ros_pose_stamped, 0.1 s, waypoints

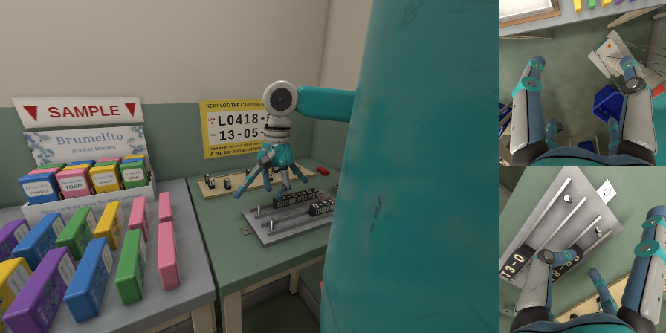R 277 -461 57, 0 1 -100, 82 -57 0, 30, tips 0 -22 123, 97 0 108, 0 22 123, -96 0 109. L 377 179 346, 0 0 -100, 0 -100 0, 126, tips 0 73 123, 73 0 123, 0 -73 123, -73 0 123. Base. Head -60 22. Camera 123 -80 285, 47 -80 -37, -86 -51 0
right_pose: {position: {x: 0.2767, y: -0.4605, z: 0.0565}, orientation: {x: -0.887, y: -0.461, z: -0.002, w: 0.002}}
right_gripper: {position: 0.0300}
right_thumb: {thumb_x: 0.0000, thumb_y: -0.0219, thumb_z: 0.1228}
right_index: {index_x: 0.0965, index_y: 0.0000, index_z: 0.1082}
right_middle: {middle_x: 0.0000, middle_y: 0.0215, middle_z: 0.1227}
right_ring: {ring_x: -0.0956, ring_y: 0.0000, ring_z: 0.1092}
left_pose: {position: {x: 0.3773, y: 0.1789, z: 0.3455}, orientation: {x: 1.000, y: 0.000, z: 0.000, w: 0.000}}
left_gripper: {position: 0.1261}
left_thumb: {thumb_x: 0.0000, thumb_y: 0.0727, thumb_z: 0.1231}
left_index: {index_x: 0.0728, index_y: 0.0000, index_z: 0.1231}
left_middle: {middle_x: 0.0000, middle_y: -0.0728, middle_z: 0.1231}
left_ring: {ring_x: -0.0728, ring_y: 0.0000, ring_z: 0.1231}
base: {forward: 0.0000, left: 0.0000, turn_left: 0.000}
head: {pan: -1.041, tilt: 0.381}

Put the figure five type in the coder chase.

right_pose: {position: {x: 0.3373, y: -0.4774, z: 0.0546}, orientation: {x: -0.890, y: -0.456, z: -0.002, w: 0.002}}
right_gripper: {position: 0.0295}
right_thumb: {thumb_x: 0.0000, thumb_y: -0.0211, thumb_z: 0.1229}
right_index: {index_x: 0.0964, index_y: 0.0000, index_z: 0.1084}
right_middle: {middle_x: 0.0000, middle_y: 0.0217, middle_z: 0.1228}
right_ring: {ring_x: -0.0972, ring_y: 0.0000, ring_z: 0.1080}
left_pose: {position: {x: 0.3777, y: 0.1790, z: 0.3453}, orientation: {x: 1.000, y: 0.000, z: 0.000, w: 0.000}}
base: {forward: 0.0000, left: -0.0001, turn_left: 0.000}
head: {pan: -1.029, tilt: 0.389}
